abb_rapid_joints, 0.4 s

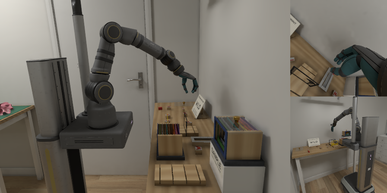R joints -45 11 -16 109 -36 29 58, 491 201 1056, 5 0 -100, 100 -1 5, 18, tips 13 23 104, 20 54 105, 6 54 105. Torso joints 593. Base. Camera 344 -850 1296, -9 97 -24, 100 8 -5
MoveAbsJ [-45.3,11.1,-15.7,109.4,-35.5,29.4,58.0], vmax, fine, tool0;
g_MoveTo 18.2;
Set_thumb [12.8,23.4,104.5];
Set_index [19.7,54.2,105.2];
Set_middle [5.8,54.3,105.4];
Set_torso [593.0];
Set_base [0.0,0.0,0.0];

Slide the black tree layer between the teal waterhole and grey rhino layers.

MoveAbsJ [-59.7,26.5,-27.9,116.1,-57.1,13.2,90.7], vmax, fine, tool0;
g_MoveTo 18.8;
Set_thumb [12.9,23.5,104.5];
Set_index [19.7,54.7,105.1];
Set_middle [5.7,54.4,105.4];
Set_base [0.1,0.1,0.0];
